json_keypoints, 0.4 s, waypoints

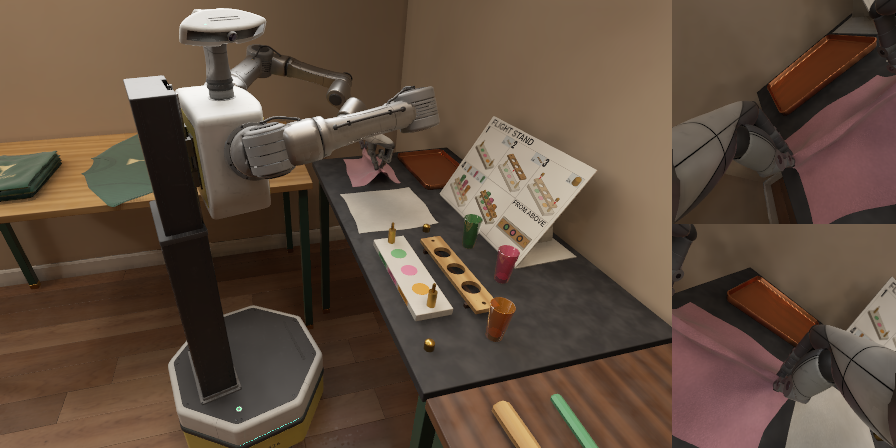R 590 69 62, 0 0 -100, 96 -28 0, 0, tips 17 40 134, 19 55 134, 7 49 67, -12 47 60. L 645 263 62, 0 0 -100, -96 28 0, 0, tips 17 -40 135, 19 -51 134, 7 -48 68, -11 -47 60. Base. Camera -162 -1050 670, 39 75 -54, 89 -46 0
{"right": {"points": [590.1, 69.7, 181.6, 580.3, 71.9, 61.6, 599.5, 66.4, 61.6], "thumb": [16.9, 40.4, 134.1], "index": [18.7, 55.1, 134.3], "middle": [7.2, 48.6, 67.3], "ring": [-11.5, 46.7, 60.4]}, "left": {"points": [644.7, 262.9, 182.0, 635.1, 265.7, 62.0, 654.3, 260.2, 62.0], "thumb": [16.8, -40.5, 134.9], "index": [19.0, -50.5, 134.1], "middle": [7.4, -48.2, 67.6], "ring": [-10.7, -47.0, 60.2]}, "base": [0.0, 0.0, 0.000]}

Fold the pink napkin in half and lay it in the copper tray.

{"right": {"points": [610.3, 71.2, 221.1, 600.7, 74.0, 101.1, 620.1, 69.1, 101.1], "thumb": [22.9, 84.4, 109.1], "index": [26.6, 15.9, 108.1], "ring": [-11.6, 46.8, 60.4]}, "left": {"points": [659.2, 266.7, 220.5, 649.3, 269.1, 100.5, 668.7, 264.2, 100.4], "thumb": [23.7, -88.0, 107.8], "index": [28.0, -10.1, 104.9], "middle": [7.3, -48.2, 68.0], "ring": [-10.7, -46.4, 60.3]}}
